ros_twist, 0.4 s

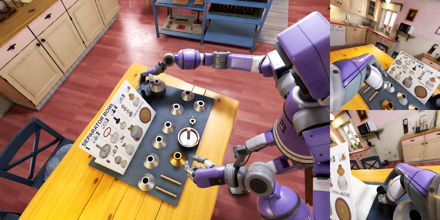R 715 -312 1035, 30 71 -64, 92 -39 0, 20, tips 15 23 124, 15 72 125, 6 43 74, -10 40 66. L 492 195 1227, 39 -68 -62, -87 -50 0, 6, tips 15 -32 125, 15 -62 125, 7 -44 74, -10 -40 66. Base. Camera 536 397 1874, 6 -55 -84, -100 2 -8

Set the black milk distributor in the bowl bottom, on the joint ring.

right_twist: {linear: {x: 0.010, y: 0.027, z: -0.034}, angular: {x: 0.00, y: 0.00, z: 0.00}}
right_gripper: {position: 0.011}
right_thumb: {thumb_x: 0.000, thumb_y: 0.012, thumb_z: 0.000}
right_index: {index_x: 0.000, index_y: -0.015, index_z: 0.000}
right_middle: {middle_x: 0.000, middle_y: 0.000, middle_z: 0.000}
right_ring: {ring_x: 0.000, ring_y: 0.000, ring_z: 0.000}
left_twist: {linear: {x: 0.000, y: 0.000, z: 0.000}, angular: {x: 0.00, y: 0.00, z: 0.00}}
left_gripper: {position: 0.006}
left_thumb: {thumb_x: 0.000, thumb_y: 0.000, thumb_z: 0.000}
left_index: {index_x: 0.000, index_y: 0.000, index_z: 0.000}
left_middle: {middle_x: 0.000, middle_y: 0.000, middle_z: 0.000}
left_ring: {ring_x: 0.000, ring_y: 0.000, ring_z: 0.000}
cmd_vel: {linear: {x: 0.000, y: 0.000}, angular: {z: 0.000}}
